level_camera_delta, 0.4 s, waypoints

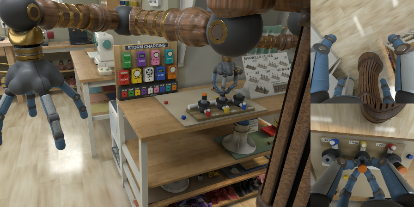R 399 498 1295, 0 100 0, -95 0 32, 22, tips 0 -21 179, 22 0 179, -1 20 179, -20 0 179. L -293 312 551, 0 100 0, -65 1 76, 195, tips 0 110 179, 110 0 179, 0 -110 179, -110 0 179. Camera 639, 0 41 91, 100 0 0

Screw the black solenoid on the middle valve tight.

R499499498500594500485t500511494i485500493m503484491r515499492 L499500499
